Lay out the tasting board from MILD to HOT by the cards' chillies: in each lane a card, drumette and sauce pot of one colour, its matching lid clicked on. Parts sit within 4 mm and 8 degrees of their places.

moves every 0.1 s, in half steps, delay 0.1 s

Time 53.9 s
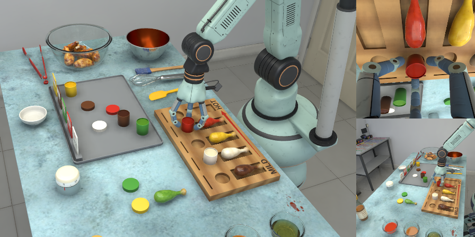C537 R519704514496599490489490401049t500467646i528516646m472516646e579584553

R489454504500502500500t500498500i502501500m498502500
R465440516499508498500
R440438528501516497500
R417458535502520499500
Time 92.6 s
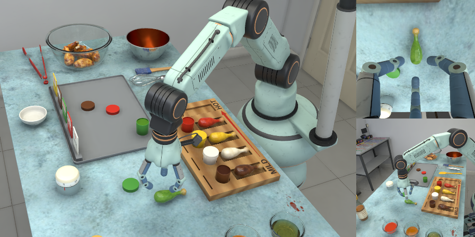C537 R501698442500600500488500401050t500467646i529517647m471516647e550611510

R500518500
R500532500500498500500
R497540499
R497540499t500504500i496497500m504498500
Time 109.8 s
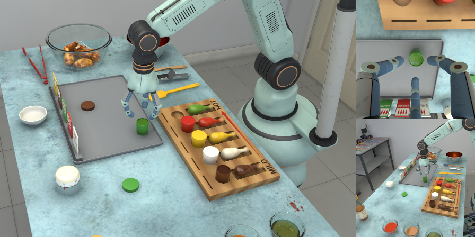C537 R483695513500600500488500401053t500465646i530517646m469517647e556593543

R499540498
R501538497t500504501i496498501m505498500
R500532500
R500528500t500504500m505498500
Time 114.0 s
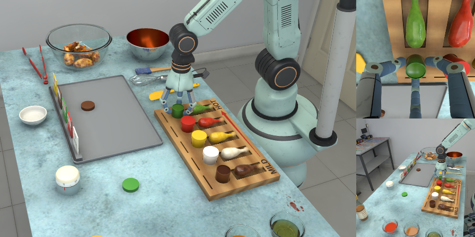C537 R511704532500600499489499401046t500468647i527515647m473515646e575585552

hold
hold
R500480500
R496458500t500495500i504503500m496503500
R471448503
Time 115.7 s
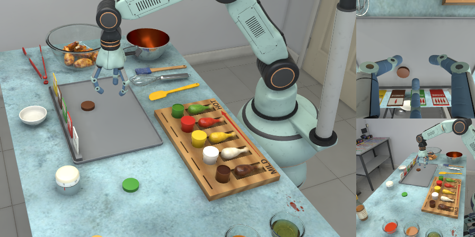C537 R454693540501600500489500401060t500462647i533519647m467519647e537604549

R412536511
R440540506
R471536503
R492522501
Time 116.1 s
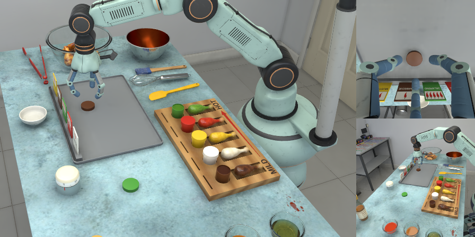C537 R436700543501600500489500401060t500462647i533519647m467519647e521619550

hold
R500500500501500502500
hold
R502502499
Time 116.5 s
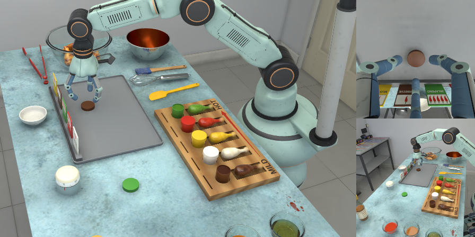C537 R435703543500600500489500401060t500462647i533519647m467519647e520620550

R502512499
R500524500
R500530500
R500532500t500505500i496497500m504497500
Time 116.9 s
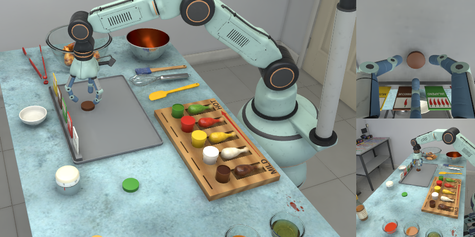C537 R435706543500600500489500401060t500462647i533519647m467519647e520621550

R502528499
R502524499t500505500i496497500
R500512500t500505500i495498500m504498500
Rt500505500i495498500m504498500
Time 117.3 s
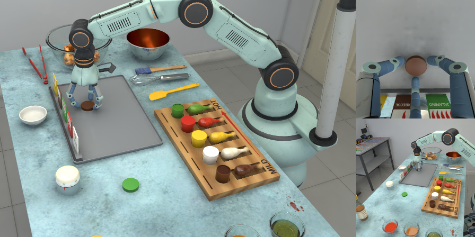C537 R436712543500600500489500401051t500467647i529517647m470517646e519622549

Rt500505500i495498500m504498500
Rt500505500i496497500m504498500
Rt500501500i499499500m501500500
Rt500513495i483490492m517490493
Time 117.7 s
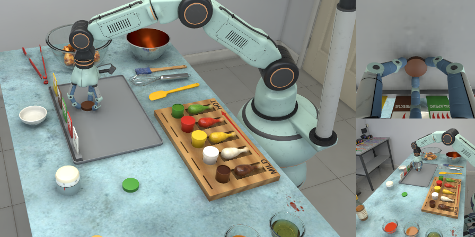C537 R436712543500600500489500401043t500472647i526515647m473515647e519623550

Rt500525487i468482480m532482481
Rt500534481i459477469m541477470
hold
Rt500531483i461478471
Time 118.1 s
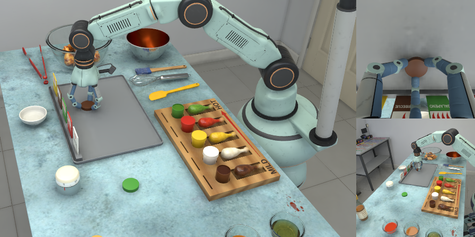C537 R436712543500600500489500401038t500475645i524514646m475514646e519622550

R500496500
R505478496
R513456490
R535442475
R559436458
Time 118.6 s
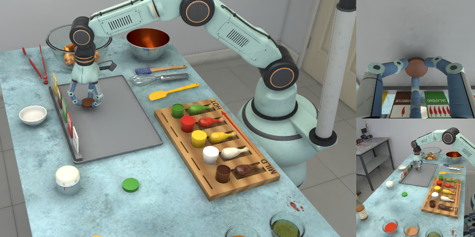C537 R437707542500600500489500401038t500475645i524514646m475514646e521620549

R575444445
R582458440
R585472437
R586480436
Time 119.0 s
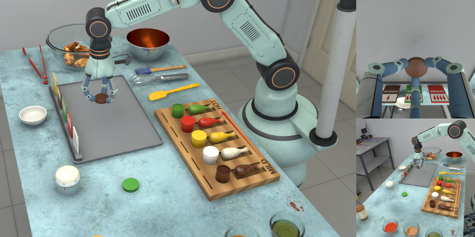C537 R452695531499600500489500401038t500475645i524514646m475514646e534606545

R588486435
R589488433
R588492433
R588494435
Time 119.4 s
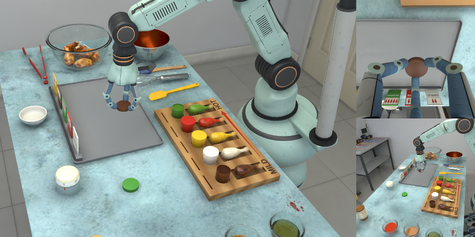C537 R471692516499600500489500401038t500475645i524514646m475514646e548597543

R586496436
R588498433
R589500433t500530483i460479471m541479470
R588500435
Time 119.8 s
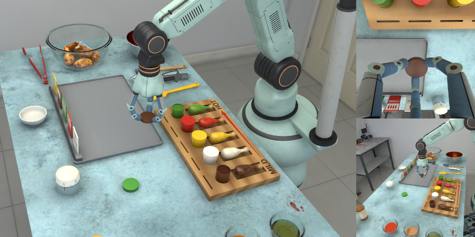C537 R490691501499600500489500401038t500475645i524514646m475514646e559591542

R586498436
R588500433
R588502433
R588502433
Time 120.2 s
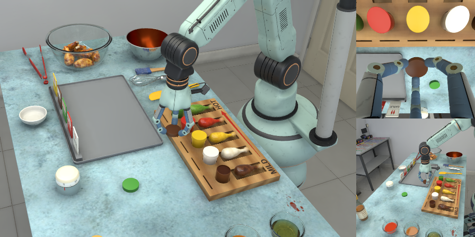C537 R509691487499600500489500401038t500475645i524515646m475515646e567589541

R588504433
R588506433
R586512434
R581518438500500500500
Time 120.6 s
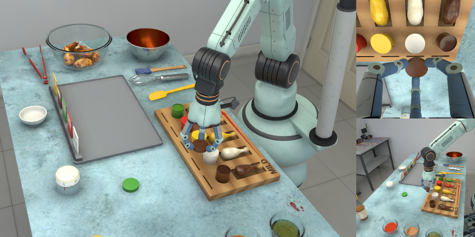C537 R529692472499600500489500401038t500475645i524515646m475515646e570588538

R560524455
R535524473
R515516488
hold
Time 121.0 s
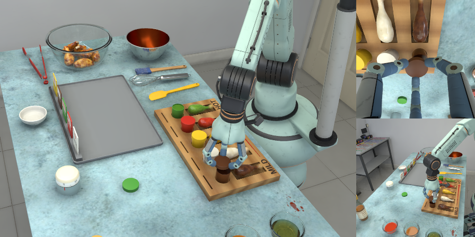C537 R542696462499600500489500401038t500475645i524515646m475515646e571590533

R500500500
hold
R500500500
R501508497
R501516497
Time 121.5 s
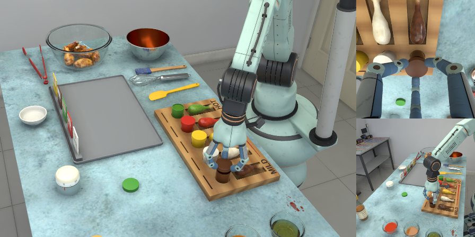C537 R543697461499600500489500401038t500475645i524515646m475515646e571590532

R501518497
R499516498
R500510500
hold
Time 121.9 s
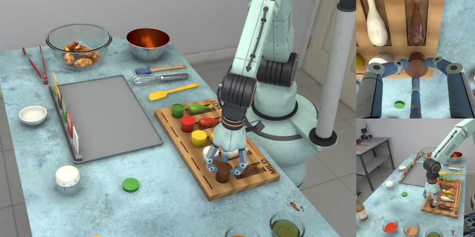C537 R543700461499600500489500401038t500475645i524515646m475515646e570591530

Rt500529484m542479469
hold
Ri459479470
R500502500
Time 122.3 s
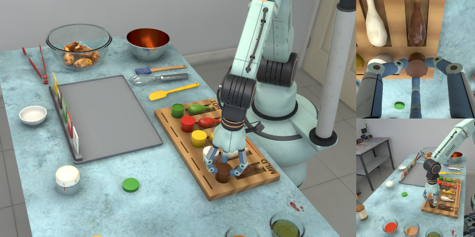C537 R543701461499600500489500401038t500475645i524515646m475515646e570591530

R500510500
R500518500
R500522500i459480471m541479470
R500528500
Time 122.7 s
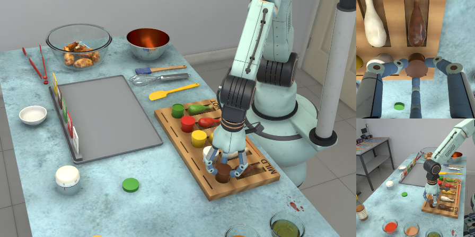C537 R543702461499600499489499401038t500475645i524515646m475515645e570591530

R500526500t500530483i461477472m539477473
hold
R500512500
R500500500
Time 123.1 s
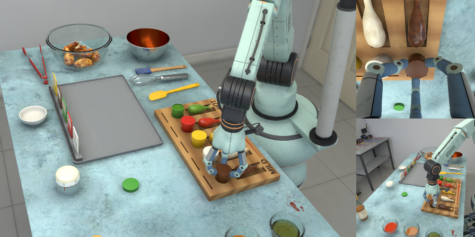C537 R543702461499600499489499401038t500476645i524514645m475514645e569591529

R500490500
R500480500
R502476499
R503478501
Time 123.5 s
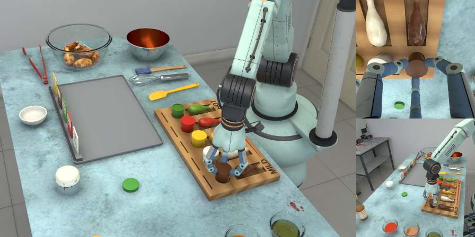C537 R543700460499600500489499401038t500476645i524514645m475514646e570591530

R500486500
hold
Rm540477471
hold
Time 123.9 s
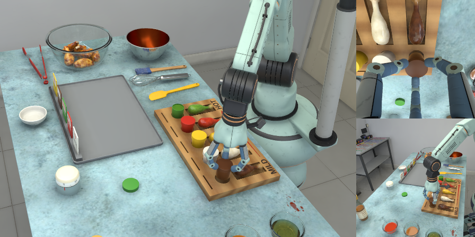C537 R543697460499600500489500401038t500476645i524514645m475514646e571590532

hold
R501510502498500501500
R501520502494500502500
R500522500
R500520500t500523489i469481481m532482481
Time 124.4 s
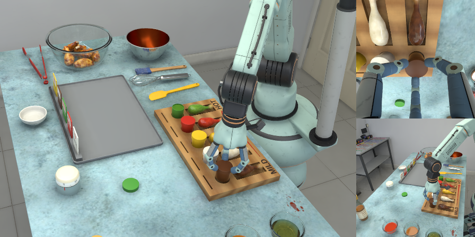C537 R543699461499600498489498401038t500476645i524514645m475514646e571590532

R500514500t500508497i488493496m512493496
Rt500499500i501500500m499500500
Rt500497500i502502500m497502500
Rt500496500i504502500m496502500
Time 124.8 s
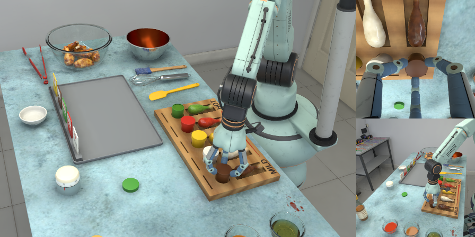C537 R543702461498600497489497401041t500474645i525515646m474515646e570591531

Rt500493500i505503500m496503500
Rt500493501
hold
Ri501500500
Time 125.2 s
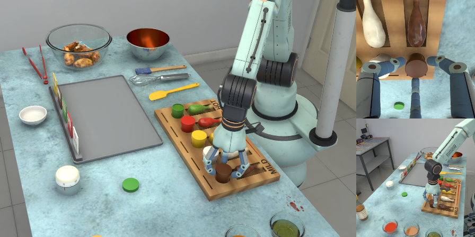C537 R543702461498600497489497401052t500467645i530518646m470517646e570591531

hold
hold
R496482500
R484464498t500497500i502501500m498501500
R457458493
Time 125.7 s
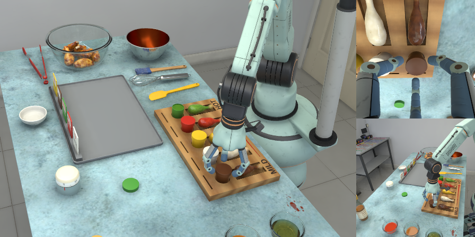C537 R543699460498600497489497401055t500465646i531518646m469518646e570590531

R427458490
R408470489502500499500
R401484489
R401496489502500499500
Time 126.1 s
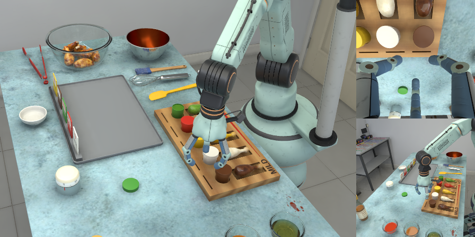C537 R526692459499600498489498401059t500462646i532519646m467519646e567592530

R402502487
R402504487
R399506488
R401512488500500500500
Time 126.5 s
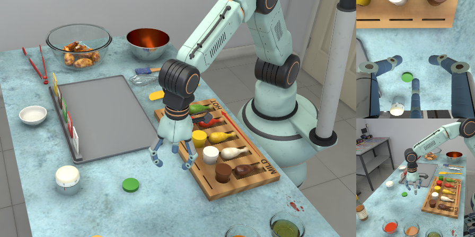C537 R504692456500600499489499401060t500462646i533519646m467519646e557599523

R405520488
R409532488503500501500
R424542491
R450544494
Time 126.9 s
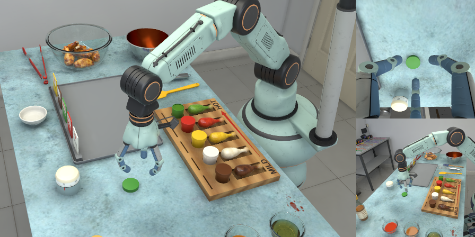C537 R484697454501600500489501401060t500462646i533519646m467519646e544611515

R477538496
R493522498
hold
hold
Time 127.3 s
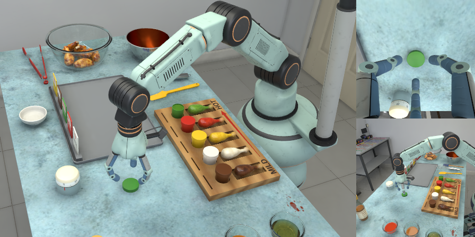C537 R479704454500600500489500401060t500462646i533519646m467519646e539618512

hold
hold
R500512500
R501524502
R501530502
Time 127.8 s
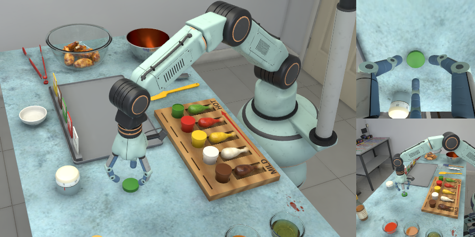C537 R479706454500600500489500401060t500462646i533519646m467519646e539618512

R502530499t500504500i496498500m504498500
R502528499
R500522500t500504500
R501514502t500504500i497498500m504498500
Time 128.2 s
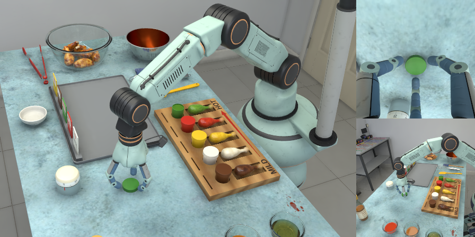C537 R479712454500600500489500401053t500465646i530517646m470518646e538619511

Rt500504500i497498500m503498500
Rt500504500i497498500m503498500
Rt500504500i497498500m503498500
Rt500504500i497498500m503498500
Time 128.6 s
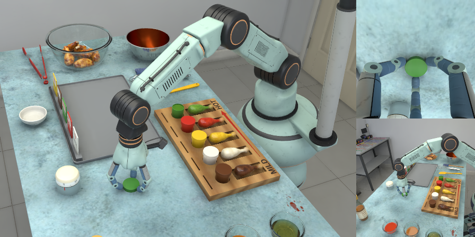C537 R480713454500600500489500401045t500470646i526515646m473515646e538620511

Rt500504500i499500500m501500500
Rt500505498i492496497m508495497
Rt500518492i476486488m524486488
Rt500529484i463478475m537478475
Rt500531482i461477471m540478471
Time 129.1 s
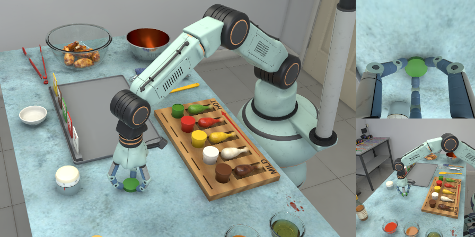C537 R480713454500600500489500401040t500473645i525514646m475514646e538620511

R500496500m539478472
R501480504t500530484i461479472
R504462511t500529484
R512448532m539478472
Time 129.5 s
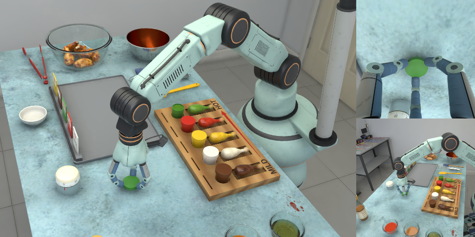C537 R480710454500600500489500401038t500475645i525514645m476514645e538619512

R523440553
R530444572
R535456583
R536466587
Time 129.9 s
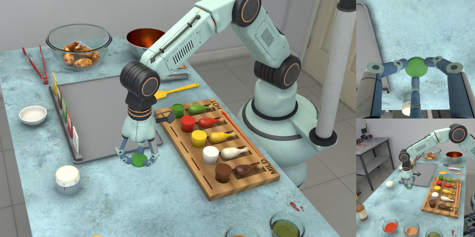C537 R485698467499600500489500401038t500475645i525514645m475514645e545607521

R538472590
R539480592
R539484592
R539486592
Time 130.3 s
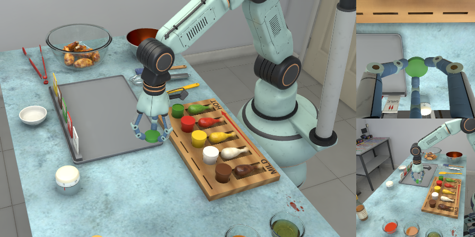C537 R493693487499600500489500401038t500475645i525514645m475514645e555595534

R539486592
R539488592i460479472m539479472
R539490592
R539496592
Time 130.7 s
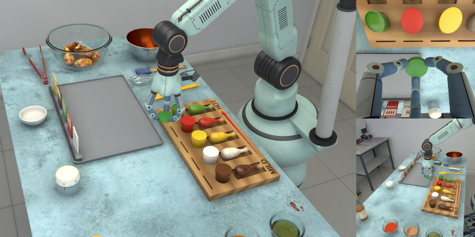C537 R502690507500600500489500401038t500475645i525514645m475514645e567588546

R538502590500500500500
R536514587
R533524577
R521532552
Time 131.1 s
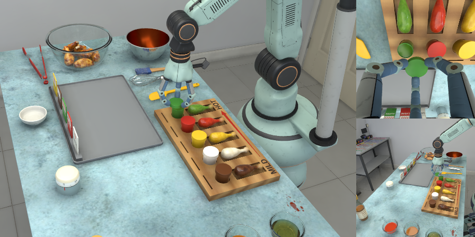C537 R510692526499600499489499401038t500475645i524514645m475514645e580584553

R510532524
R503520507
R501506502t500528485i460479471m540480471
hold
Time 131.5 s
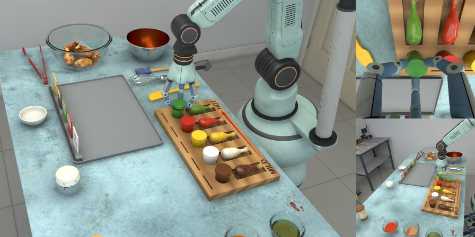C537 R512697532500600500489499401038t500475645i524514645m475514645e581584554

hold
R496508501
R493518505
R495520504
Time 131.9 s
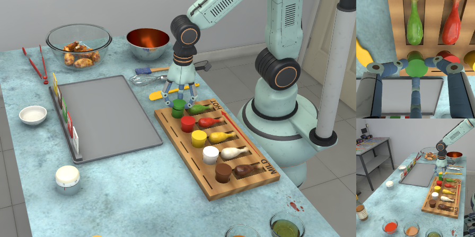C537 R512698532500600500489500401038t500475645i525514645m476515645e580584554

R498516501500502500500
hold
R500502500
Ri459480471
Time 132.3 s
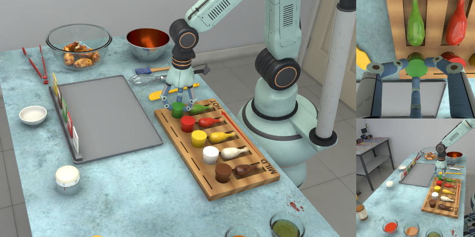C537 R511701532500600500488500401038t500475645i525514645m476515645e578584553

hold
R500502500
R500510500
R500518500
R500522500
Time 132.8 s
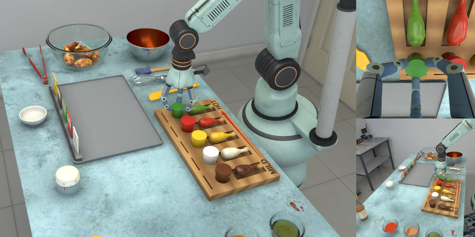C537 R511702532500600500488500401038t500475644i524514645m476515645e577584553

R500528500t500529484i462478472m538478473
R500528500
R500524500
R500512500
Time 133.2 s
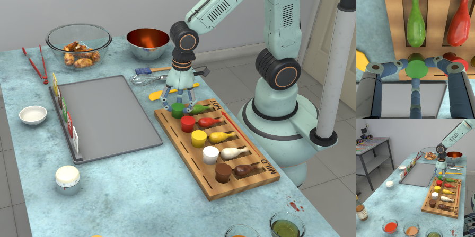C537 R511703532499600499488499401038t500475644i525514644m476514644e576585552

R500500500
R500490500
R500480500
R500474500
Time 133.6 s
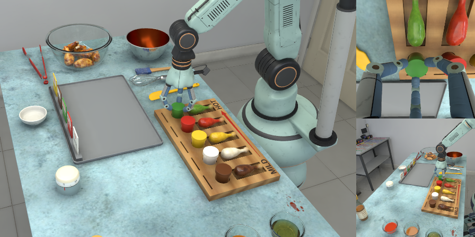C537 R511701532500600500488500401038t500475644i525514645m476514645e577585553

R501478502
R500486500
hold
hold
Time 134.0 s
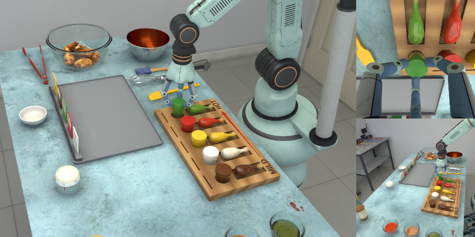C537 R511697532500600500488500401038t500475644i525514645m476514645e580584554

hold
R501510502
R501520502
R498524501
R498522501t500523489i469483483m530482482
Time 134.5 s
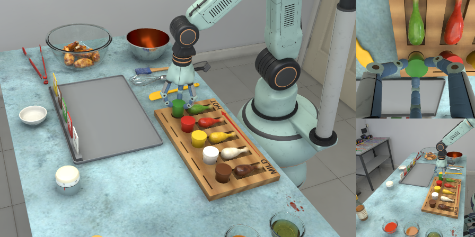C537 R511699533500600500488500401038t500475644i525514645m476514645e579584553

Rt500508497i488494496m511493496
R500504500t500499500i501500500m499500500
Rt500497500i502501500m498501500
R500502500t500496500i503502500m497502500
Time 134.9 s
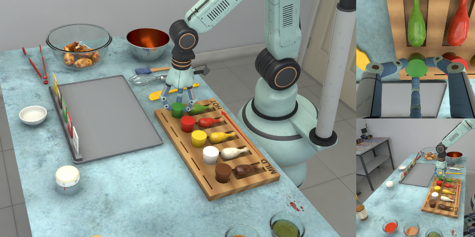C537 R511702533500600500488500401041t500474645i526514645m475515646e577584553

Ri502501500
hold
Rt500498500m498501500
Rt500497501i501501501m498501501
Rt500496502m498501501
Ri502502501
